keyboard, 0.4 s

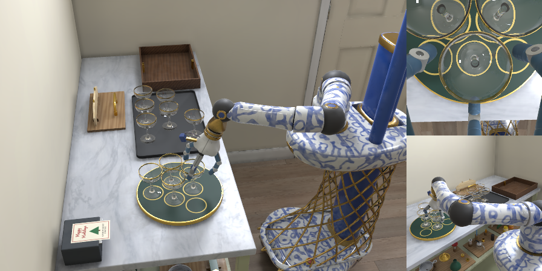R -14 1023 1167, -35 94 -4, 34 17 92, 97, tips 0 -57 146, 49 29 147, -49 28 146. Camera 1135, 1 60 80, 100 -1 0

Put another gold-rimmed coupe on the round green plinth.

> d9 r19 w2 x1
